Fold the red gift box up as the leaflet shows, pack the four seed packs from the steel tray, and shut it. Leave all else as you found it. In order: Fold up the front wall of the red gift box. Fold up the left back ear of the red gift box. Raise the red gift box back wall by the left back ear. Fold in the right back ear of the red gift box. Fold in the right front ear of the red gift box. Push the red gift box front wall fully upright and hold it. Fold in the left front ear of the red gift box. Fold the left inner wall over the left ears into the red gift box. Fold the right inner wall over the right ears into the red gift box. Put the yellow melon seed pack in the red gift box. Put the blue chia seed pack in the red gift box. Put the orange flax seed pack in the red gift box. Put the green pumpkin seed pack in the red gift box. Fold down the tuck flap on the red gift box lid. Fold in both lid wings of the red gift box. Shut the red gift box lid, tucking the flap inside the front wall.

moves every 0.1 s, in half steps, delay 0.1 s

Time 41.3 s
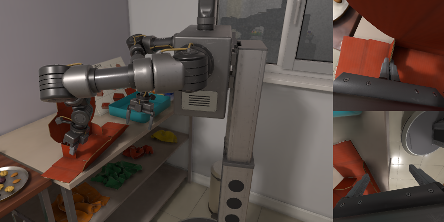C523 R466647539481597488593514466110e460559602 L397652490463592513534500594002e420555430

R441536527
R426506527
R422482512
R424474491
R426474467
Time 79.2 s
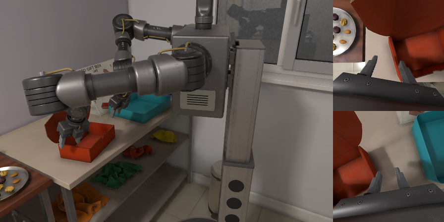C523 R437634553463587532556493582036e451531571 L399635481463589527573510568060e424554407

R601502594496548499540 L497488458498574491500
R580504611496548499540 L496490455498574491500
R561508627496546499540 L497492451498574493500
R548508634496544499527 L497490451500574494500
R543508632496542501500e555498640 L499492452498572493500
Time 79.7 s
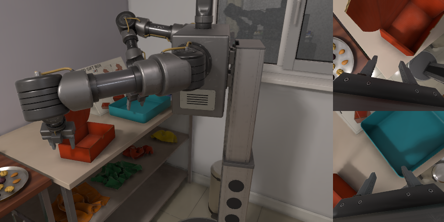C523 R459635582480589542586496550083e456529590 L398632468495591541600504503060e430548389

R542506634496542501500e572490644 L500492456498566493500
R541506631496542501500e592500650 L501494473499542496500
R541506631496542501500e612514651
R541506631496542501500e625516636
R540506633496544501500e637524622
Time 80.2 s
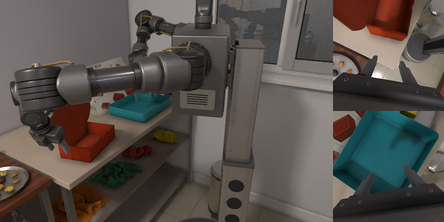C523 R468636613494590543598498519083e474529621 L398630462511591539596501472060e429544390

R539504631496542501500 L500500500
R539506629498542501500e629528581
R539504631498542501500e618526561
R540506633498542501500e606526546
R539506631497542503500e592528534
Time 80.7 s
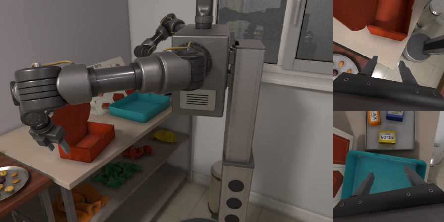C523 R478637647509592538598499481083e507535646 L398630462511591539596501472060e429545391

R537512624497538503500e566532522
R532540610498528501500e542542514
R525564592500518500500e519556505 Le498502499
R515554552e506544502
R503530518
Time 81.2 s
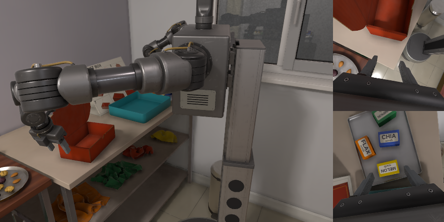C523 R487646675517593532590498456083e523545651 L398630462510591539596501472060e429545391

hold
R497502495
hold
hold
hold
